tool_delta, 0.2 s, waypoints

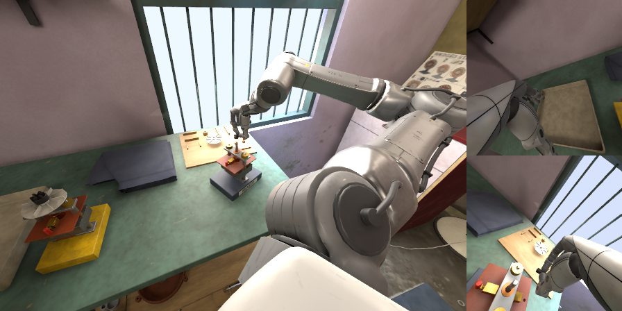R 24 334 531, -2 100 4, -55 -5 83, 0, tips 18 41 122, 19 60 123, 7 48 68, -11 46 61. L -600 222 117, 0 100 0, 81 0 -59, 104, tips 9 10 133, 25 -112 135, 6 -113 135, -11 -113 131. Base. Head -54 38. Camera 497, 0 62 78, 100 0 0

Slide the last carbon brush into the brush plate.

R492474503501501486500t500504499i501496498m500500500r500499500 L500500500500500500500
